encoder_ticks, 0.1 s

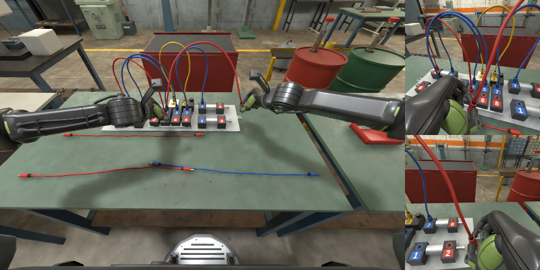R joints 96 50 -104 105 -131 47 -72, 592 -156 140, 23 51 -83, 93 -37 3, 3, tips 17 34 107, 18 58 108, 6 45 62, -11 43 56, -22 42 51. L joints 91 51 -97 120 38 -67 125, 538 141 143, 32 -47 -82, -85 -52 -3, 3, tips 18 -33 107, 18 -58 108, 7 -45 62, -10 -43 55, -22 -42 51. Torso joints 412. Base. Head 0 49. Camera 101 0 528, 66 0 -75, 0 -100 0
3143,2617,870,3240,561,2584,1224,3,17,34,107,18,58,108,6,45,62,-11,43,56,-22,42,51,3088,2628,940,3412,2485,1291,3472,3,18,-33,107,18,-58,108,7,-45,62,-10,-43,55,-22,-42,51,412,0,0,2048,2049,2602

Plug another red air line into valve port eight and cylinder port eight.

3145,2555,837,3081,635,2461,1109,0,19,50,98,21,44,99,6,45,62,-11,43,56,-21,41,51,3068,2602,940,3378,2440,1291,3505,0,18,-42,103,20,-49,102,7,-45,62,-10,-43,54,-22,-42,51,412,0,0,2048,2049,2602
